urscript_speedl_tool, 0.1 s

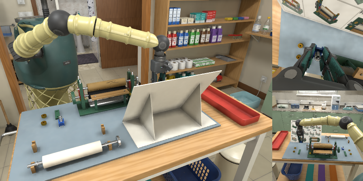R 122 459 944, -1 100 0, -92 -1 -39, 24. Base. Camera 1439, 0 46 89, 100 0 0

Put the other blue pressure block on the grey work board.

speedl(in_tool([-0.002, -0.002, 0.185, 0.00, 0.00, 0.00]), a=5)
rq_move(220)
set_base([0.000, 0.000, 0.00])
